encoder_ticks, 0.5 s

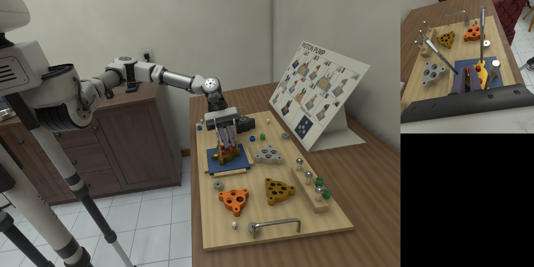R joints -60 91 105 110 40 53 80, 651 -123 77, -20 -77 -60, -97 26 0, 11. Torso joints 604. Base. Camera 377 -665 504, 27 81 -52, 90 -41 -17
1361,3084,3239,3305,2506,2653,2953,11,604,0,0,2048

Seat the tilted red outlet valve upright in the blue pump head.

1237,3111,3233,3312,2503,2637,2924,8,602,0,0,2048
